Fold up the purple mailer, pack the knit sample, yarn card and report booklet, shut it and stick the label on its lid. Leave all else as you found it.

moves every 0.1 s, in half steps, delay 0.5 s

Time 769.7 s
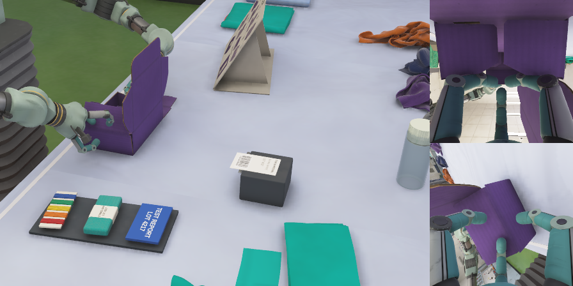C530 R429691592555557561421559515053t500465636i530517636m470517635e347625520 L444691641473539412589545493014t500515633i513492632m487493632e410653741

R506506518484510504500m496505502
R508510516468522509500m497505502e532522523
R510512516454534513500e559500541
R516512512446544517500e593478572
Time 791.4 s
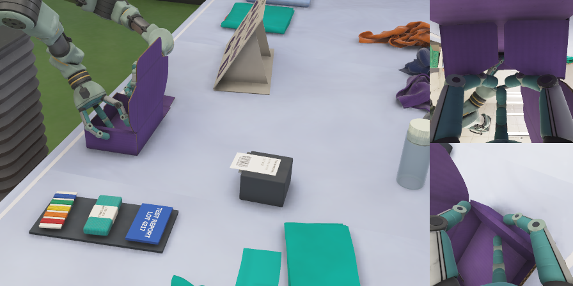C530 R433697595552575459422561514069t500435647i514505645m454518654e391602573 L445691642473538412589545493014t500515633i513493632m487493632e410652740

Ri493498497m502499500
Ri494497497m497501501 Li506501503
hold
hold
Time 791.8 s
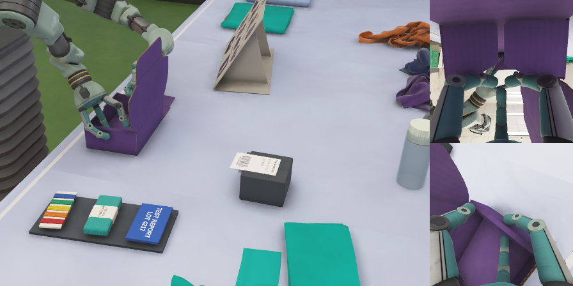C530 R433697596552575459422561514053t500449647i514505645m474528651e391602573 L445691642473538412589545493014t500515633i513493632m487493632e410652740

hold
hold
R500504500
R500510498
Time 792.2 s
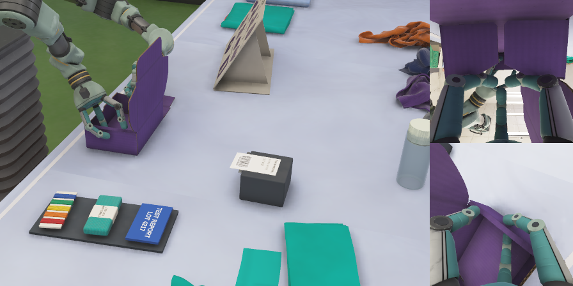C530 R433697595552575459422561514048t500451647i512504645m478527651e391602573 L445691642473538412589545493014t500515633i513493633m487493632e410652740

R500514498
R500516498
R500518498 Li506501501
R498520498t500502500m502500500 Lt500504501
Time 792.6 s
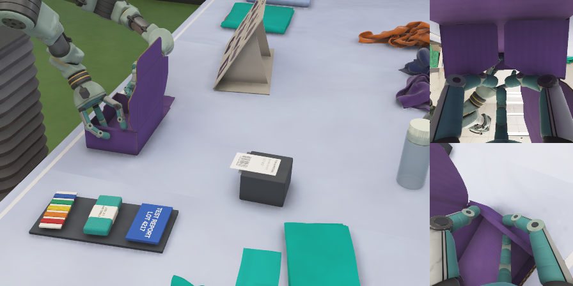C530 R433697595552575459422561514049t500451647i512504644m477527651e391602573 L445691642473538412589545493014t500515633i513493633m487493632e410652740

R498518498t500505500i495501498m508499498
R500516496t500508501i495502499m512498497
R500514496t500512501m513498496 Lt500503501
Rt500515501
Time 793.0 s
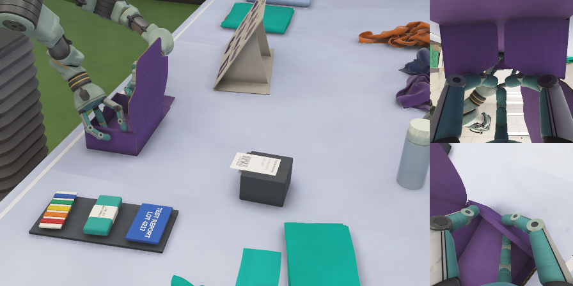C530 R433699595552574459423562514050t500449646i512502644m476527651e391604573 L444691642473538412589545493014t500515633i513493633m487493632e410652740

Li506500502
hold
hold
R498522494
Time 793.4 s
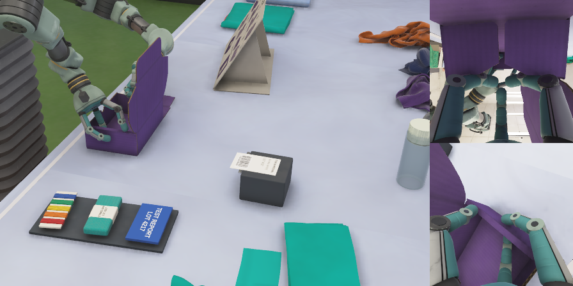C530 R433699595554573458424563513047t500448647i513502644m484526649e391604574 L444691642473538412589545493014t500516632i513493632m487493632e410653740

R496526494
R496528494 Lt500502502i507500503
Rt500502499
Rt500505498 Li507499503
Rt500508497
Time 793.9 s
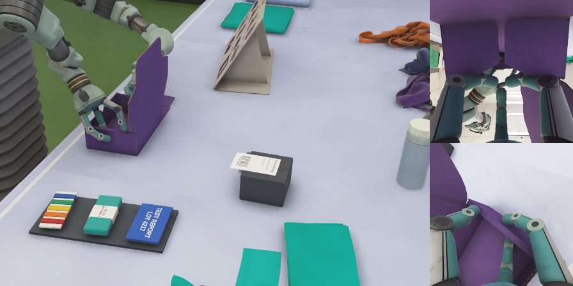C530 R434699596554573458424564513046t500450647i513503645m487526648e391604574 L444691642473538412589545493014t500516632i512493632m487493632e410653740

Rt500514497
R496514490t500519498
Rt500524499 Lt500503501
Rt500510502m490506500
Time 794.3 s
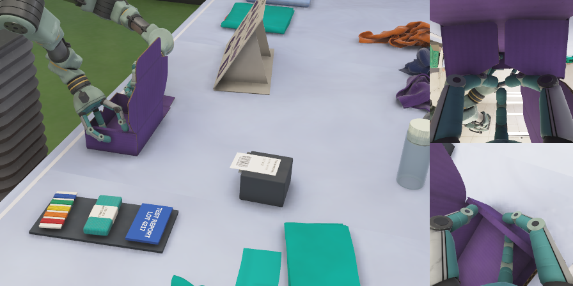C530 R434701596555573459424564512048t500446646i515502645m489524647e392606574 L445691642473538412589545492014t500515633i513492633m487493632e410653740

Rt500519502m489505499
Rt500520501 Li507501502
Rt500522501m491504500
Rm496502501 Lt500503501
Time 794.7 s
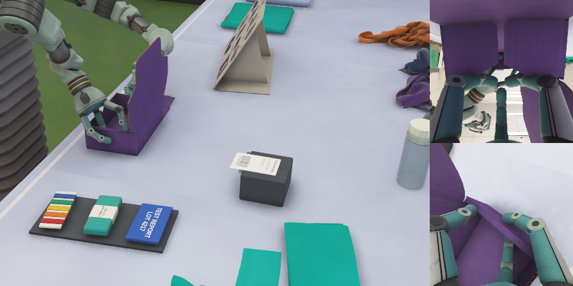C530 R434700596554573459424564512047t500447645i515503645m489525647e392606574 L445691642473538412589545493014t500515633i513492633m487493632e410653740

Rm499501501
Li507501501
hold
hold
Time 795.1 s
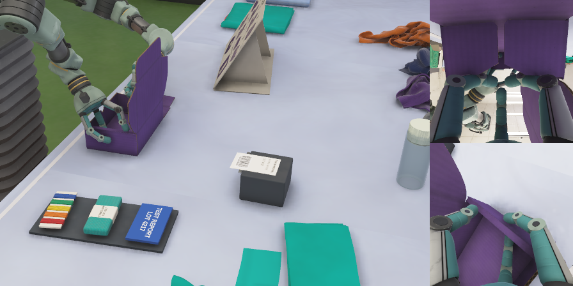C530 R434700596555572459424565511053t500449648i516504646m479530646e392605574 L445691642473538412589545493014t500515633i513492633m487493632e410653740

hold
Ri491501501m493486500
Ri487503500m493486499 Li507500503
Ri485505500
Ri482505497
Ri479503493
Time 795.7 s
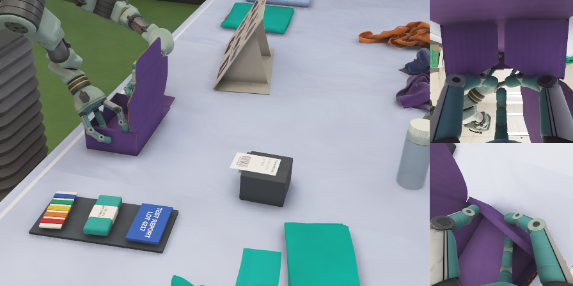C530 R434700596556572459425565511054t500450648i516505646m478531647e392605574 L445691642473538412589545493014t500515633i513493632m487493632e410653740

Ri478501490
hold
hold
hold
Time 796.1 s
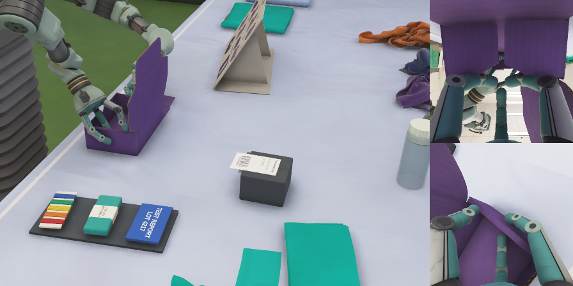C530 R434700596556572458425565511050t500450648i514508651m471517646e392605574 L445691642473538412589545493014t500515633i513493632m487493632e410653740

R494514490
R494508490
R494500490
R492496492 Lt500503501
Rt500515499i480497490 Li507501503
R490500494 Lt500504501
hold
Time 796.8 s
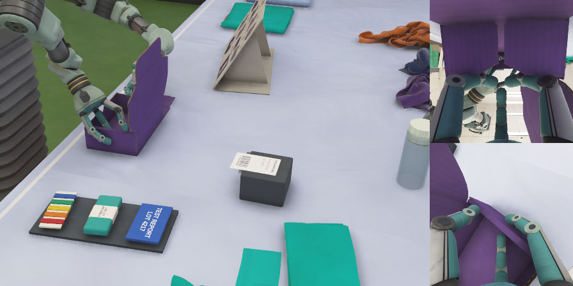C530 R434699596556572458424565510049t500451649i512510650m471517646e391604574 L445691642473538412589545492014t500515633i513493632m487493632e410653740

hold
hold
Li506502501
hold
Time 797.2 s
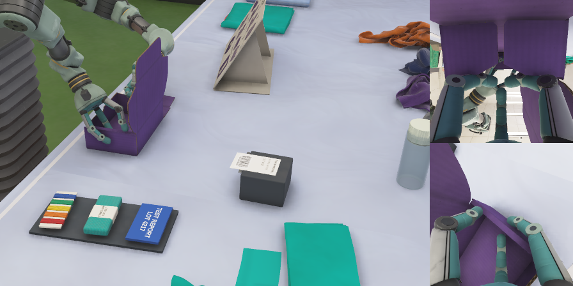C530 R434698595555573459423563511048t500456649i511514650m470517646e391603573 L445691642473538412589545493014t500514632i513492633m487493632e410652740

Lt500504502
R492510496
R492514496
R492518496e502512502 Lt500504502
R492522496m502501501
hold
Rm503502501
Rm503502500
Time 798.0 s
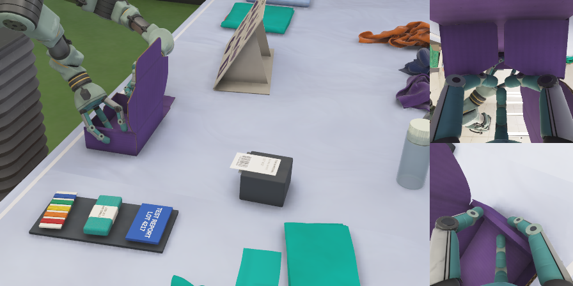C530 R434698595554573459423563512048t500457649i511515650m470516646e391603573 L445691642473538412589545493014t500515632i513492633m487493632e410652740

hold
hold
hold
R492520494 Lt500503501
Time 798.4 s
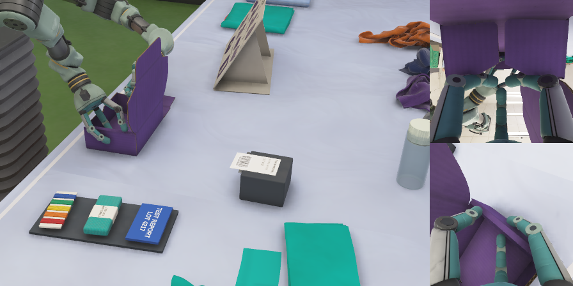C530 R434698596555573458424564511048t500455649i511513650m471517647e391603574 L444691642473538412589545493014t500516633i513493633m487493632e410653740

R492524494 Lt500502501
R492528492
R492530492
hold
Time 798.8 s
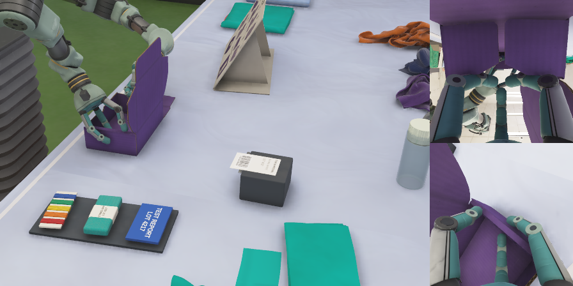C530 R434698596555573458424564511047t500455649i511513650m472518647e391603574 L444691642473538412589545493014t500516633i513493633m487493632e410653740

Li507500501
hold
Li507500502
hold
Lt500502501
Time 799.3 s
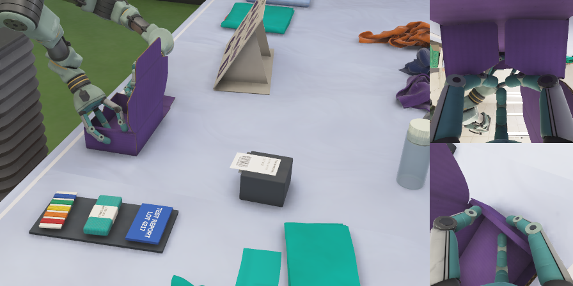C530 R434699596556572458424565511048t500453649i512511650m472518647e391604575 L444691642473538412589545493014t500516633i513493633m487493632e410653740

Li507500503
Rm508493500
Rm510491500 Li507500503
Lt500501501i507500503
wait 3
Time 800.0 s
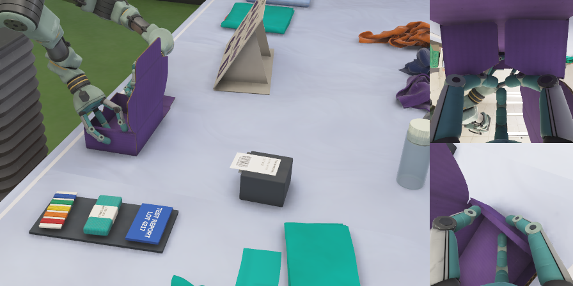C530 R434699596556572458425565511047t500453649i512510649m473517647e391604575 L445691642473538412589545492014t500515633i513493632m487493632e410653740

Lt500502501
hold
hold
hold
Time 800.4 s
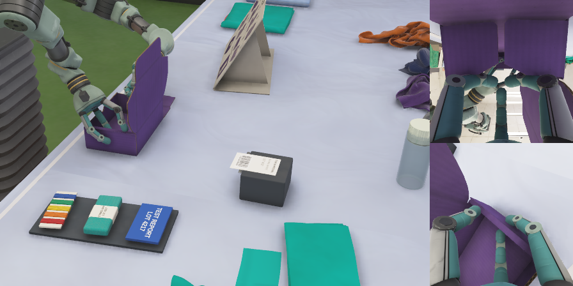C530 R434699596556572458424565511041t500453649i512510649m480510648e391604575 L445691642473538412589545492014t500515633i513492633m487493632e410653740

Rm513495498
hold
hold
hold
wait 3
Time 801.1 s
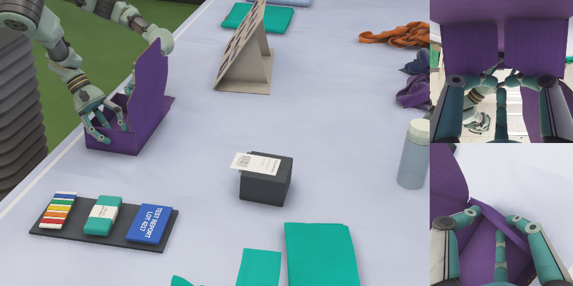C530 R434699596556572458424565510037t500452649i512510649m485507648e392604575 L445691642473538412589545492014t500515633i513492633m487493632e410653740

hold
Lt500503501
hold
hold
Rm515492491
Rm516492491
Li506501503
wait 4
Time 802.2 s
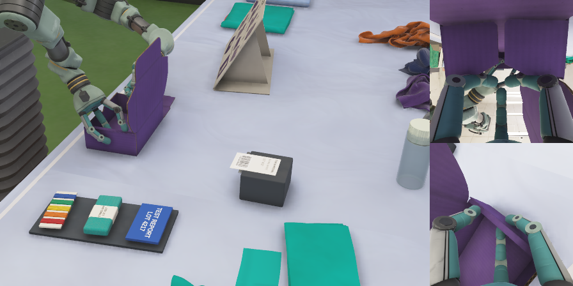C530 R434699596556572459424564511035t500452649i513509650m488504647e391604575 L445691642473538412589545492014t500515633i513492633m487493632e410653740

Li507501501
hold
hold
R496522486 Lt500502500
R494520484
hold
Lt500502501
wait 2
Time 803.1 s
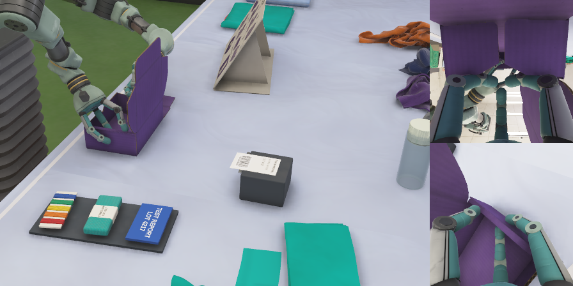C530 R434699596556572459424565511035t500452649i513509650m488503647e391604575 L444691642473538412589545492014t500515633i513493633m487493632e410653740

R496516486 Lt500502502
R496512488
R496510488
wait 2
Lt500503501
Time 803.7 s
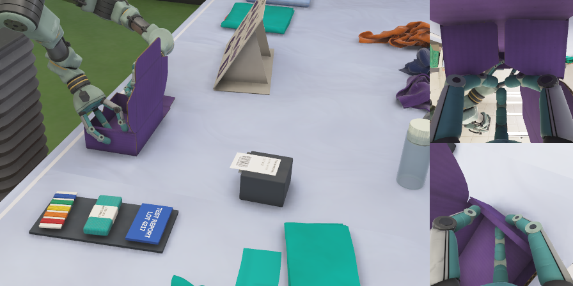C530 R434699596555572459424564511035t500452649i513509650m488503647e391604574 L445691642473538412589545493014t500515632i513493633m487493632e410653740

hold
hold
R494508488
R494504488
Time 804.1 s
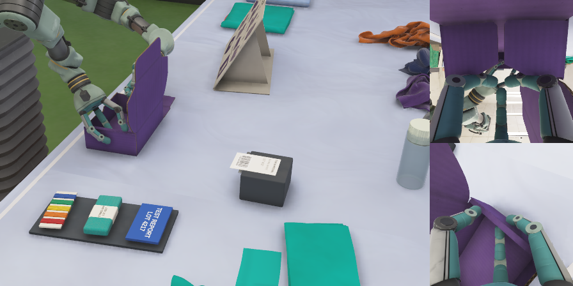C530 R434699596555573459424564511034t500453649i513511650m489503646e391604574 L445691642473538412589545493014t500515633i513492633m487493632e410653740

R494502488 Li507502502
hold
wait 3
R492500490
R492496490
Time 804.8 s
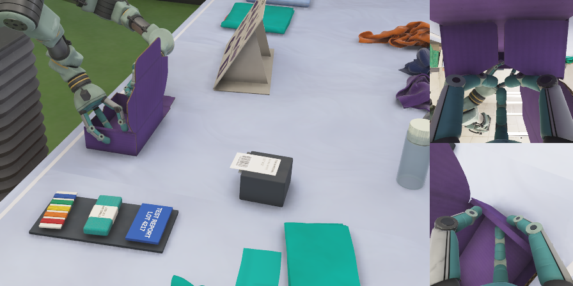C530 R434698596554573459423563511033t500455649i512513650m490503646e391603574 L445691642473538412589545493014t500515633i513492633m487493632e410653740

hold
R494498492t500511499i480493490
Rt500509499
Ri480491489 Lt500504501
Rm512496494
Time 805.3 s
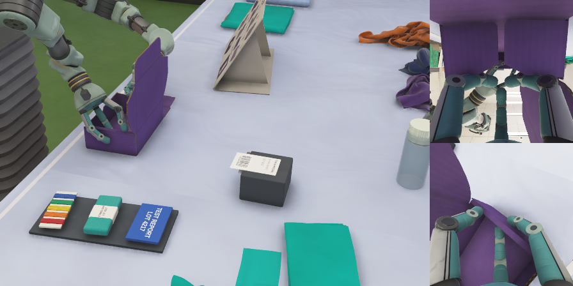C530 R434698596554574459423563511032t500457649i512514650m490503646e391602573 L445691642473538412589545493014t500515633i513492633m487493632e410653740

Rm512497494
Rt500508499 Li506502501
hold
hold
R494506492
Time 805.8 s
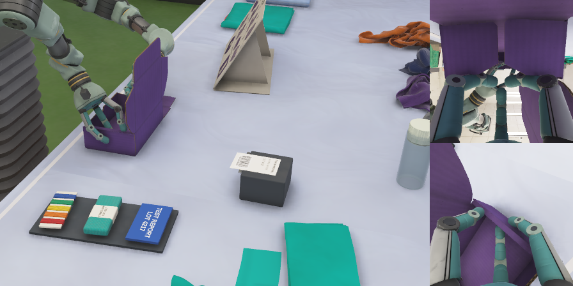C530 R434697596553574459423562511031t500459649i511516650m491503646e391602573 L445691642473538412589545492014t500515632i513492633m487493632e410653740

R494510492
R494516492 Lt500503502
R496520492 Li507502502
R496524492
R496526492
R496526490 Li507502503
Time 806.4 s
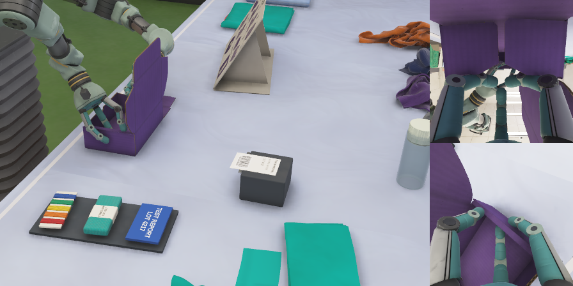C530 R434698596554574459423562511031t500458649i512516650m491503646e391602573 L445691642473538412589545493014t500515632i513493632m487493632e410653740

R498524490
Lt500501500i508501503
hold
Lt500499500
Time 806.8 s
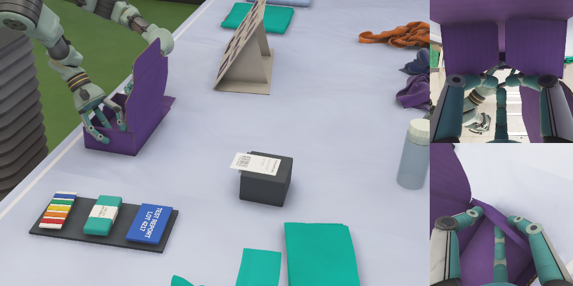C530 R434698596554573459424564512031t500455649i512513650m492500644e391604574 L444691642473538412589545493014t500516633i512493632m487493632e410653740

hold
hold
R498516490
R498510492 Li509501503
R498504492
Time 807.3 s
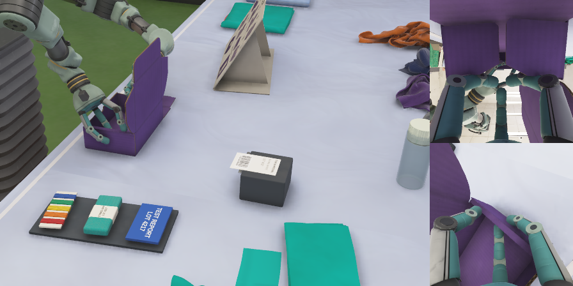C530 R433699596555572458424564511031t500454649i513512650m493499644e391604574 L444691642473538412589546492014t500516633i512493633m487493632e410653740

R498498492 Lt500500499
R498498494
Lt500501500i509502502
R496502494i479492489
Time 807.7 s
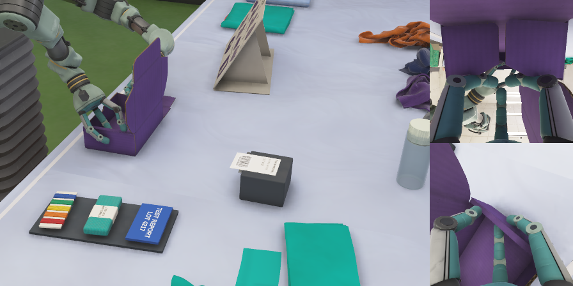C530 R433699596555573458424564511031t500454649i513512650m493499644e391604574 L444691642472538412588546492014t500515633i512492633m487493632e410653740

Lt500502501i509503502
Rm511498494
Rt500490499 Lt500503501
Rt500478497 Li509503502
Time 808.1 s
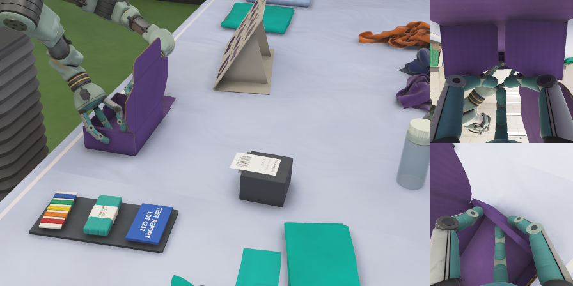C530 R434698596554574459423563512030t500457649i512514650m492502645e391603574 L445691642473538412588546493013t500514632i512492633m487493632e410653740

Rt500474497 Li509504502
Rt500474495i480494490m511500495
Rt500499500i482495490m512501495
Rt500511502i482495491 Lt500502501
Rt500516503 Li509503502
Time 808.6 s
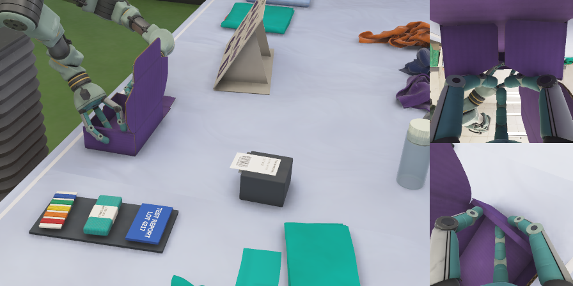C530 R433698596553574459423562512034t500449648i511513650m492500644e391603573 L445691642473538412588546493014t500515632i513492633m487493632e410653740

hold
hold
Li510504502
hold
